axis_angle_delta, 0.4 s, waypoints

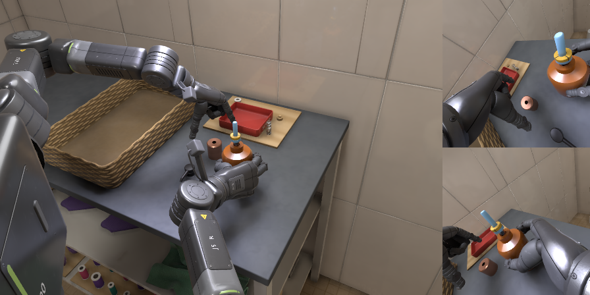R 420 319 893, 14 90 -41, 99 -16 0, 64, tips 16 8 124, 24 87 125, 6 88 125, -10 43 56, -22 42 51. L 392 442 915, 0 0 -100, -97 -26 0, 72, tips 15 12 123, 16 -106 124, 6 -43 75, -10 -39 69, -21 -39 61. Base. Camera 261 -326 1472, 15 77 -63, 97 -24 -7

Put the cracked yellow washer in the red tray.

right position: 0.1 -0.1 -0.4; rotation: -0.85 0.05 -0.52 1.0; gripper: 5.0; thumb: 0.2 4.8 -1.3; index: -0.2 -2.5 -0.3; middle: -0.1 -2.5 -0.5; ring: 0.1 -0.1 0.0; little: 0.1 -0.1 0.0
left position: 0.1 -0.1 4.8; gripper: 4.8; thumb: 0.0 -1.7 0.1; index: -0.1 1.9 0.1; middle: 0.0 0.0 -0.1; ring: 0.0 -0.1 -0.4; little: 0.0 0.0 -0.1
base: 0.0 0.0 0.0
